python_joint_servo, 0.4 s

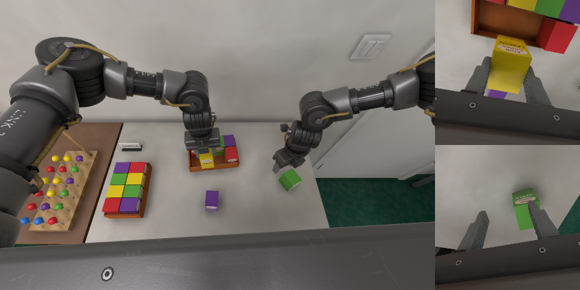R joints 85 36 -124 113 -57 -17 -40, 418 -267 122, 0 0 -100, 40 -92 0, 60. L joints 85 3 -111 92 -66 -6 2, 465 19 164, 0 -5 -100, 5 -100 5, 46. Torso joints 894. Base. Head -3 58. Camera 119 -4 775, 53 -3 -85, -6 -100 0
right.servo_j([1.490, 0.626, -2.167, 1.966, -0.988, -0.292, -0.707])
right.gripper.move(0.060)
left.servo_j([1.480, 0.054, -1.929, 1.611, -1.157, -0.104, 0.028])
left.gripper.move(0.046)
torso.move(0.894)
base.move(0.000, 0.000, 0.000)
head.move(-0.056, 1.013)

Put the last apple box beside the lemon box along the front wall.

right.servo_j([1.473, 0.763, -2.174, 2.025, -0.981, -0.342, -0.848])
left.servo_j([1.461, -0.052, -1.931, 1.357, -1.131, -0.028, -0.079])
left.gripper.move(0.044)
head.move(-0.057, 1.011)
